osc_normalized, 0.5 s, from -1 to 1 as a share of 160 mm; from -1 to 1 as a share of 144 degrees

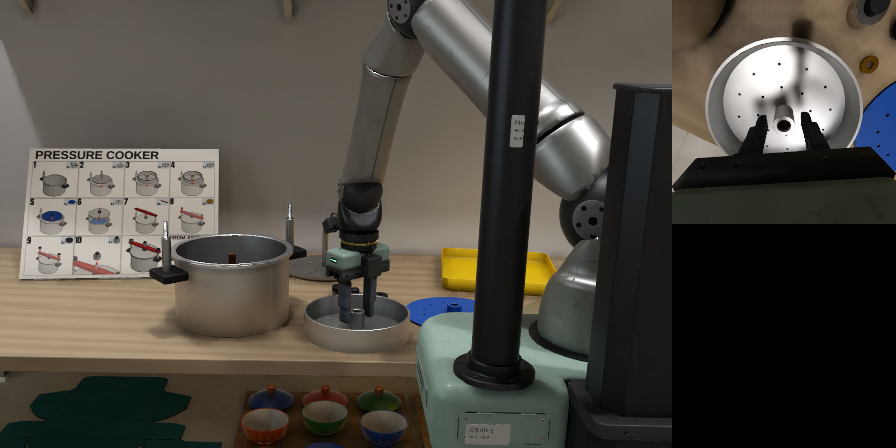R 416 292 38, 0 0 -100, 65 -76 0, 44. Base. Camera -830 323 498, 97 1 -23, 1 -100 2

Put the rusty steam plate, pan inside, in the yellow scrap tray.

[0.008, 0.032, 0.323, 0.000, 0.000, 0.000, 0.34, 0.000, 0.000, 0.000]
